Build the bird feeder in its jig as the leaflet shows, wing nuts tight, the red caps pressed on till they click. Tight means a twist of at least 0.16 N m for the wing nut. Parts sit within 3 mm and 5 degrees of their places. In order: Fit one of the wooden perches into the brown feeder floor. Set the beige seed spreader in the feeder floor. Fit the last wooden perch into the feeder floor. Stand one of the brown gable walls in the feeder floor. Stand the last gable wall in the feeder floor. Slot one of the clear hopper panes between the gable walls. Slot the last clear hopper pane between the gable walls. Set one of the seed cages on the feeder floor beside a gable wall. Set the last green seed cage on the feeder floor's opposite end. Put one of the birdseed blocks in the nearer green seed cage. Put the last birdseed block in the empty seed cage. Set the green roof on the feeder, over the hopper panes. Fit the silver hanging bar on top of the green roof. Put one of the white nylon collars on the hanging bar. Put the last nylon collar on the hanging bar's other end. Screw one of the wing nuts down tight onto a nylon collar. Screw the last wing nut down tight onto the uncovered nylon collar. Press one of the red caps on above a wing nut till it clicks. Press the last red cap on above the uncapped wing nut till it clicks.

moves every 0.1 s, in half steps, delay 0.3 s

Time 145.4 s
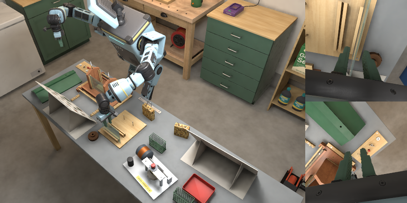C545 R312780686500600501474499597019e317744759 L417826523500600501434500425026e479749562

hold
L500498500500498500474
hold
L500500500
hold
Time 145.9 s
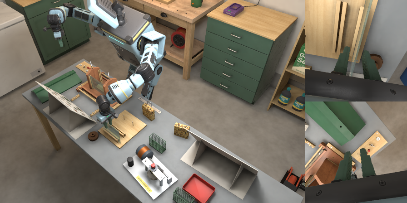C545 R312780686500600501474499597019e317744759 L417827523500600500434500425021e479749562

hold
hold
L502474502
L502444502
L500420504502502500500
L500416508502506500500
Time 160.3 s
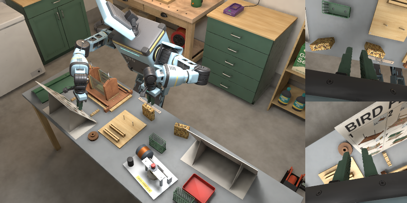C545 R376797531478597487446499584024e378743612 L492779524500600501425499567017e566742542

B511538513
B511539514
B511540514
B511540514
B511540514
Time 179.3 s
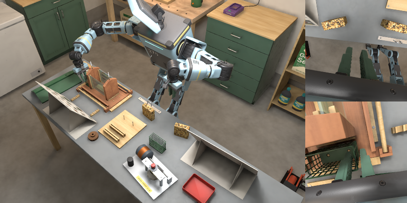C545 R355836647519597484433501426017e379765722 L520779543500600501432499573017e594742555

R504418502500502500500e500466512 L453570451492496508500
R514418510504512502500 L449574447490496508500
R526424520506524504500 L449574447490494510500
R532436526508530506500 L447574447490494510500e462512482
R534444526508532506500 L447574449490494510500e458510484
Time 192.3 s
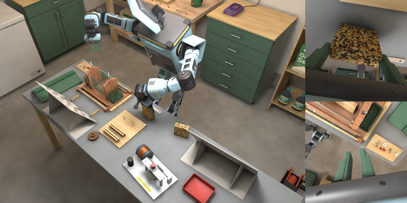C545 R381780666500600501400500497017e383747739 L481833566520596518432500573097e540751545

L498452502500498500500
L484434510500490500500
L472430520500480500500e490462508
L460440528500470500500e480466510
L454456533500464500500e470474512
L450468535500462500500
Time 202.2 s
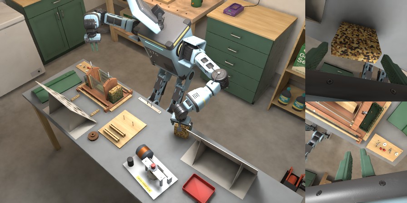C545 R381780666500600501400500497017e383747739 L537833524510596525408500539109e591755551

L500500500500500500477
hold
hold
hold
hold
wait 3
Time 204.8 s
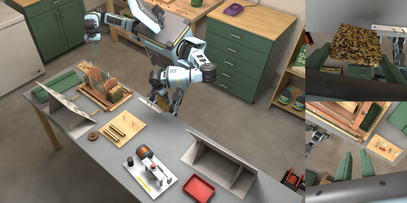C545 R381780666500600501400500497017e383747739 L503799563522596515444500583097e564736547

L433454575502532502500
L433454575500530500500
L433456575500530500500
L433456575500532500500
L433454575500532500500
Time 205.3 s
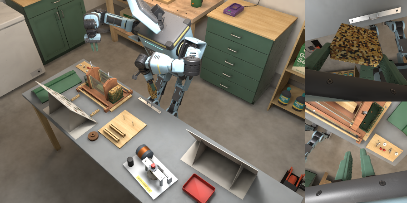C545 R381780666500600501400500497017e383747739 L485787583526596508471500596097e539726552

L433454575500532500500e413472557
L433456573500532502500e419472563
L433456573502530500500
L435456571502530500500
L441460567500528500500
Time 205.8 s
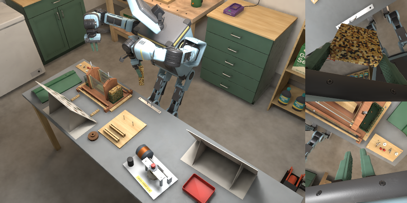C545 R381779666500600501400500497017e383747739 L466775604527596499502500600097e514718566

L453470551500522502500
L470480536500516502500
L486488516
hold
hold
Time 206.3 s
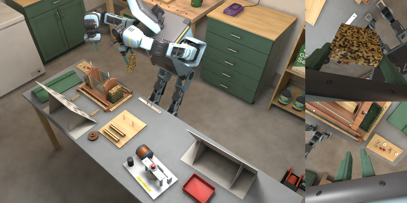C545 R381780666500600501400500497017e383747739 L451765621526596493526500596097e499716582

L500500500
hold
B505497494
B514491485
L494500498500500498500 B523484474
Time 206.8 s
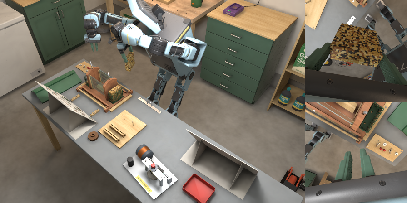C545 R381780666500600501400500497017e383747739 L450764622525597493528500596097e499716583

B531477464
B538471455
L498498502 B543467449
B547465445
B548464443
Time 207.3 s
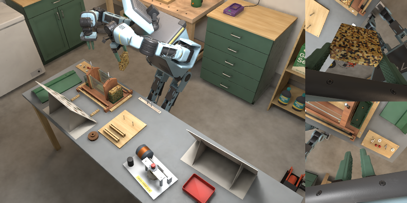C545 R364779678500600501400500508017e375747750 L428764626525596490538500592097e472716582

B548463443
B546465445
B542468449
B537472456
B530478464
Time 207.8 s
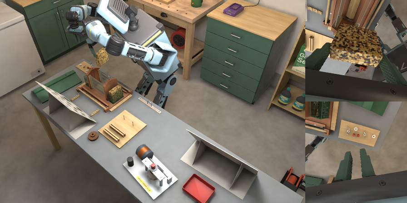C545 R335780706501600501404500529017e361747774 L386764642522596485557500582097e420716589

B522484474
B513491484
hold
hold
hold
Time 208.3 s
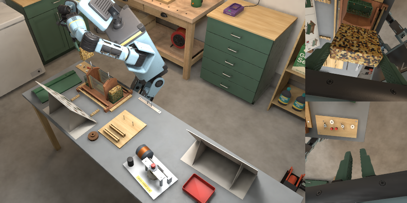C545 R321780725501600500409501541017e356747789 L364764655520596482567500574097e392716599

hold
L496500502
hold
hold
hold
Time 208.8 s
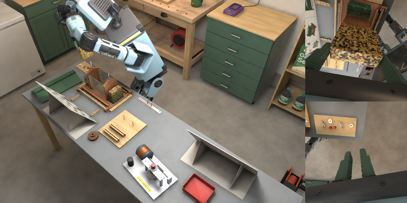C545 R322779725501600501409500541017e356747789 L365764655520596482567500574097e392716599

L500522500
L498548500
L498572500
L500584500
L500592500
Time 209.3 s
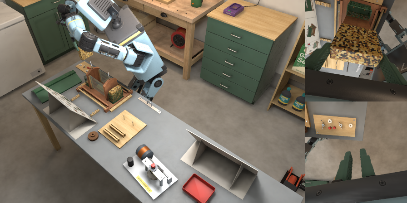C545 R322779725501600501409500541017e356747789 L364768655520596482567500574097e390719598

L498590500
L498584500
L500576500e488532500
L500558500e492522502
L500538500
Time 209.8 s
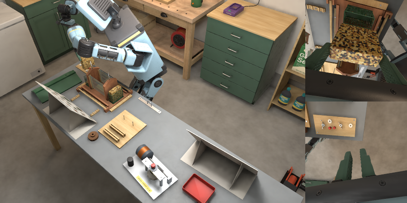C545 R322780725501600501409500541017e356747789 L364792655520596482567500574097e385730596

L500518500
hold
L500498500500498500500
hold
hold
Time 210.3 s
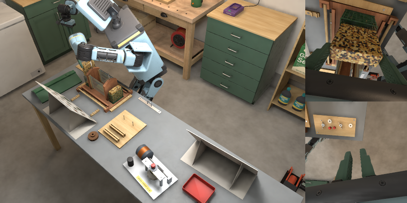C545 R322779725501600501409500541017e356747789 L364803655520596482567500574097e384734597

L500508500500502502500
L498518500
L498518502
L500512500
L500510500
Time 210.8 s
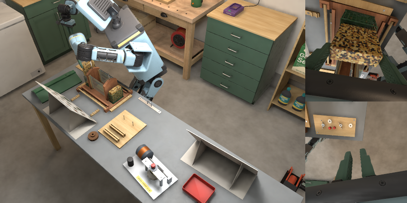C545 R322780725501600501409500541017e356747789 L364805655519597482567501574097e384735597

L500508500
hold
L500500500
hold
hold
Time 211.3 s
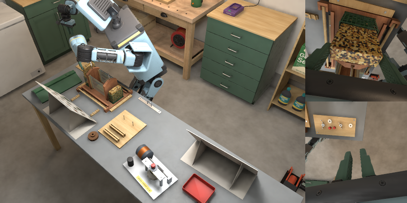C545 R322780725501600501409500541017e356747789 L364808655519596482567501574097e383737597

L500522500
L500548500
L502564500
L500562502
L500548500
L500530500
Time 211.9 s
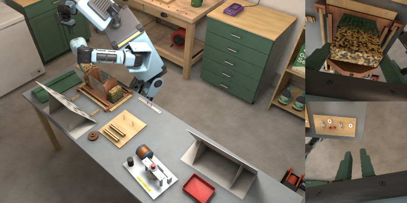C545 R322780725501600501409500541017e356747789 L364819655519596482567501574097e382742597

L500522500
L500518500
L500510500
hold
hold
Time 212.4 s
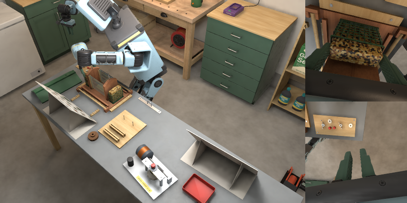C545 R322780725501600501409500541017e356747789 L364827655519596482567501574097e380747599

L502502500500500502512
hold
L500502500
hold
hold
hold
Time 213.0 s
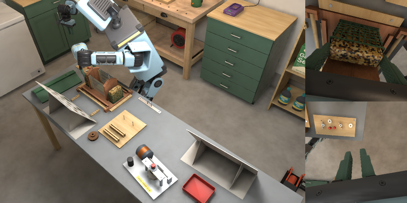C545 R322780725501600501409500541017e356747789 L364827655519597482567501574097e381747599

hold
hold
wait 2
R490518476500504500539 L500480500
R481536452500508500500 L500458500
R471550430500510500500 L500436496
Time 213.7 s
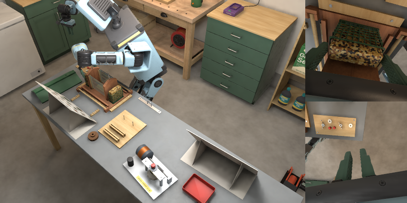C545 R322780725501600501409500541017e356747789 L364827655519597482567501574109e380747599

R467556420500512500500 L502422490500502500500
R467560416500512500500 L508416470502504500500e522444464
R465562414500512502500 L515418450502504502500
R465562412498512502500 L519422436504504502500
R465562414498514500500 L521430428504506502500
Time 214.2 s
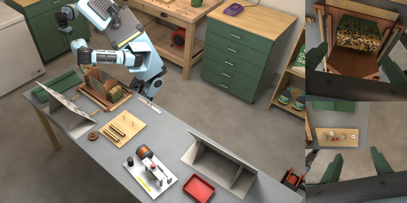C545 R315791709501600501413500548056e344748776 L364812653518597482568501574109e384737594

R465560416500514500500e463512416 L523440418504508502500
R465560414500512502500 L525452412504508504500
R463560412498512502500 L527466406504508504500
R465562414498514502500 L529476402504510504500
R465562416500514502500 L527482402506510502500e577504415
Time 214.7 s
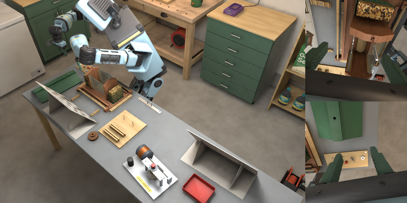C545 R305808686501600502419500559056e333752753 L370793634514598485572500570109e397727572

R465560416500512502500 L527486402506508502500e585506419
R465558418498512502500 L529488400504508504500
R467554424498512502500 L529486400504510504500
R475542440500508500500 L529486400504510504500
R482528458500506500500 L529486400504508502500
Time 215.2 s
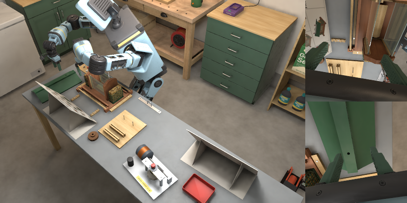C545 R296825662501600501427500568056e329761727 L378787608509599490577499563109e419729549

R490514480 L529486402504508502500e592524459
L529486402506508504500e594526467
L529484402506510504500e592528473
R500500500 L529486402504510502500
L527486404504508504500
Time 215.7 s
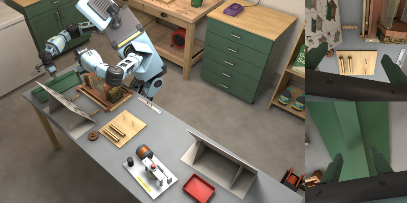C545 R291833651501600501431500572056e331765714 L387783578504600495583499555109e445736535

L527490412504508504500
L521490432502506502500
L514494456502504500500
L506498480
L500500494
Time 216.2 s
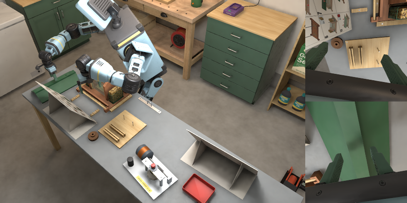C545 R291833651501600501431500572056e331765714 L393780555500600500587500549109e464744531

hold
hold
R498520500
R498540500
R500544500
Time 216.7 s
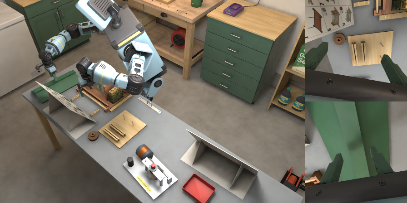C545 R291833651501600501431500572056e331765714 L394779551500600501588499548109e465745531

R500532498
R500518498
hold
hold
R500500500500500500469
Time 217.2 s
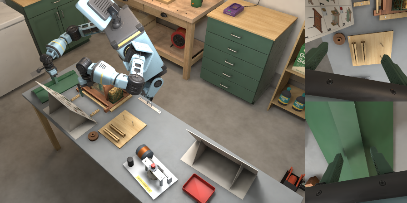C545 R290842651501600501431500572056e332770712 L394779551500600501588499548109e465745531

hold
hold
hold
hold
hold
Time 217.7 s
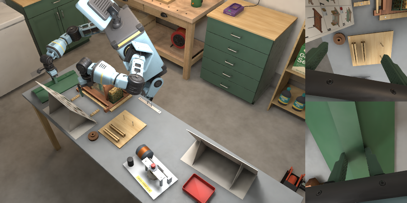C545 R290842650501600501431500572036e332770712 L394779551500600501588499548109e465745531

R500478500
R500452500
R498420500
R500400500
R500388500
R500390500
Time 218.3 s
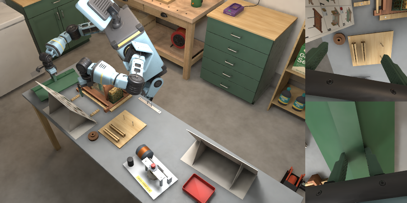C545 R290833651501600501431500572036e331765714 L394779551500600501588499548109e465745531

R500390500
R502390500
R502390498
R504390498500498502500
R516392494500490502500
